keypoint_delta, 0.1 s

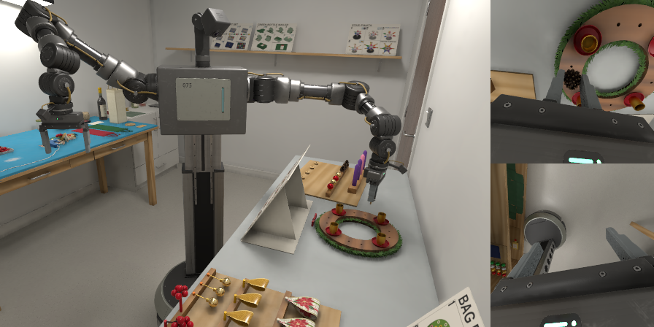R -572 331 974, 0 100 0, -99 0 -16, 110. L 515 532 1096, -1 100 0, -57 0 -82, 27. Base. Camera 645, 1 35 94, 100 -3 0

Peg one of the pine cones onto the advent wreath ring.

R500499500 L507500445520500520485500479 B500500500
